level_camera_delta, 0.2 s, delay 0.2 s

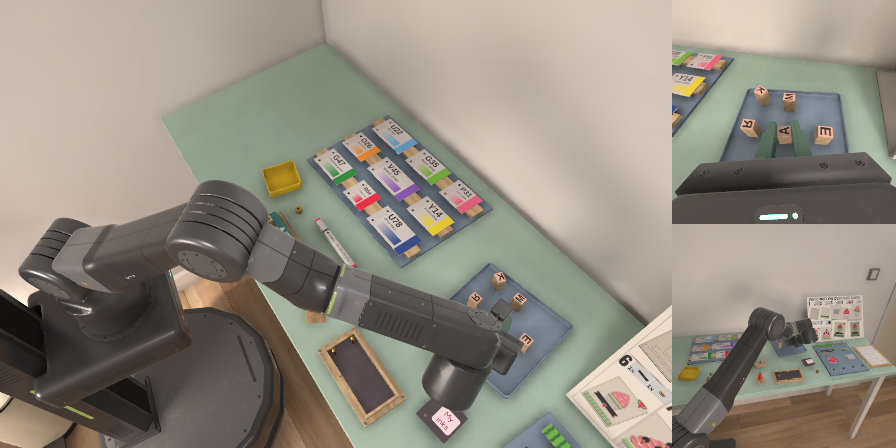R 205 808 343, 49 62 62, 78 0 -62, 19. Base. Camera 1651, -9 81 58, 99 11 0

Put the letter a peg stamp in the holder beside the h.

R496458502501503499494 B500500500
